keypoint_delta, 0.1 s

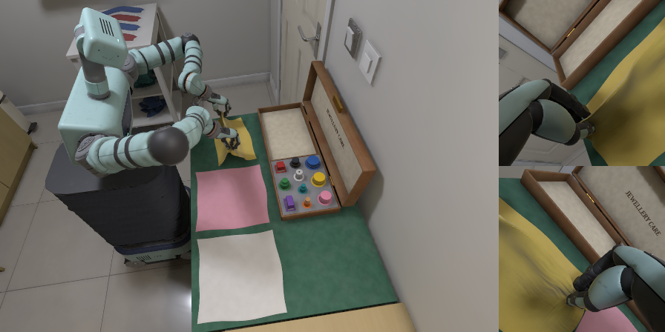R -126 819 715, 0 100 0, 98 0 20, 1, tips 11 29 105, 17 41 105, 2 45 106. L -169 821 894, 0 100 -1, -98 -1 -20, 0, tips 13 -36 103, 18 -47 105, 3 -49 103. Base. Camera 883, -5 80 60, 100 7 0

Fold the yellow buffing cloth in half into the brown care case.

R500492500505499500496499498t504520493i499489495m501493497 L502491500495500499504500501t501490496i499509496m500501499
